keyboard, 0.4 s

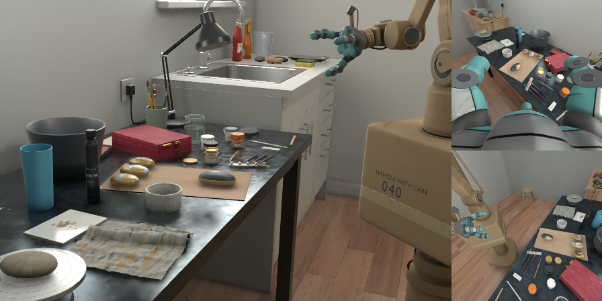R 313 145 1620, -89 23 -39, -26 44 86, 120, tips 0 -71 120, 61 35 120, -61 35 120. Camera 504, 1 28 96, 100 -3 0

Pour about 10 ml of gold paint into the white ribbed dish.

> a79 f48 s11 i5 q1 l21 x31 thumb 0 13 0 index -12 -7 0 middle 12 -7 0
